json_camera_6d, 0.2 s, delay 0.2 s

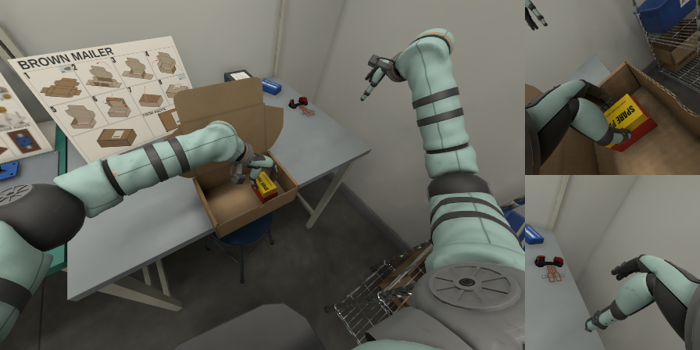R 323 -272 586, -20 33 92, 40 -83 38, 79, tips 13 -6 104, 18 85 105, 3 85 105. L 5 21 553, 4 70 71, -86 39 -33, 39, tips 13 -12 104, 18 -63 105, 3 -63 105. Base. Head -22 40. Camera 1296, 7 -63 -77
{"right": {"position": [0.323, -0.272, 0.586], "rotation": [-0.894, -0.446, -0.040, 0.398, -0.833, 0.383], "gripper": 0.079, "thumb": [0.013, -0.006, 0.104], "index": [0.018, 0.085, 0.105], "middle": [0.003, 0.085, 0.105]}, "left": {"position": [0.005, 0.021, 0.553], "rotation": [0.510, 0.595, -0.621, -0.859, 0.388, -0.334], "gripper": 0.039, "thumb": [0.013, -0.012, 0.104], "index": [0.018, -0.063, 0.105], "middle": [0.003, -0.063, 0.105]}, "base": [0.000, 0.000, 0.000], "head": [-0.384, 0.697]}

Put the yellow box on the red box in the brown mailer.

{"right": {"position": [0.323, -0.272, 0.586], "rotation": [-0.894, -0.446, -0.040, 0.399, -0.833, 0.383], "gripper": 0.079, "thumb": [0.013, -0.006, 0.104], "index": [0.018, 0.085, 0.106], "middle": [0.003, 0.085, 0.105]}, "left": {"position": [0.006, 0.021, 0.554], "rotation": [0.511, 0.596, -0.619, -0.858, 0.389, -0.334], "gripper": 0.048, "thumb": [0.013, -0.007, 0.104], "index": [0.018, -0.069, 0.105], "middle": [0.003, -0.069, 0.105]}, "base": [0.000, 0.000, 0.000], "head": [-0.385, 0.697]}
